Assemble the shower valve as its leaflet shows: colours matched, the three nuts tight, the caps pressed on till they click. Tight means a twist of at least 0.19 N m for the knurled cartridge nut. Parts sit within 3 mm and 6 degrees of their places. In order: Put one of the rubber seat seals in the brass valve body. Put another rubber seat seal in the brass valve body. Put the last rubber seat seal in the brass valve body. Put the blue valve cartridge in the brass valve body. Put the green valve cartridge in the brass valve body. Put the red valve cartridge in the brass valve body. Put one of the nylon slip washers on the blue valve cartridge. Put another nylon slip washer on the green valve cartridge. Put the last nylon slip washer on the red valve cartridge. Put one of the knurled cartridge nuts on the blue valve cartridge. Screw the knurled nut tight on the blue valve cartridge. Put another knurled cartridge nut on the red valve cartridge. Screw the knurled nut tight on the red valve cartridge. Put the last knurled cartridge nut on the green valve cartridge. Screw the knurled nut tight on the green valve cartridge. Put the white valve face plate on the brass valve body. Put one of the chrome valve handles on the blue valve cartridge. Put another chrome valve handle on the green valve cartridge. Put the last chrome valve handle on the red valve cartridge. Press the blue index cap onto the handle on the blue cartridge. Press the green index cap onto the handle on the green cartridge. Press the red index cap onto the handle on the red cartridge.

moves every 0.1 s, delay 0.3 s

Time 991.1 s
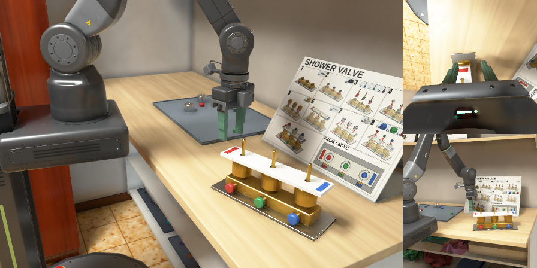C523 R517586460500600499568500573054e477445477

R482505553
R483506553
R483507553
R485507553
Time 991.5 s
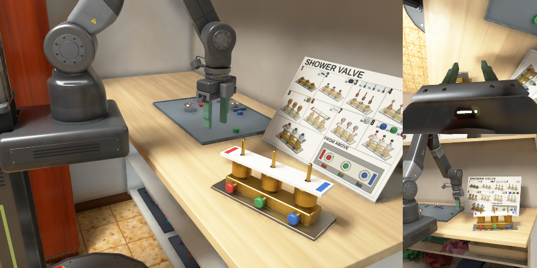C523 R508588482500600499568500574054e473444492

R486506554501499500500
R487507554
R487507554
R488507554
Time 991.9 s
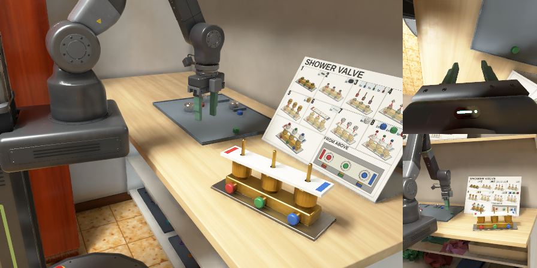C523 R502591506500600499567500574054e469446507

R489507554
R489507555
R489507554
R489507554
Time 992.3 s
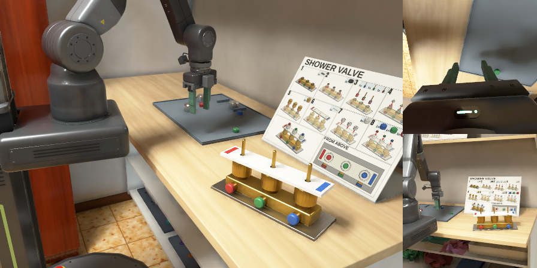C523 R497594529501600500567500574054e464450522

R488506554
R488506553
R487505553
R486505550
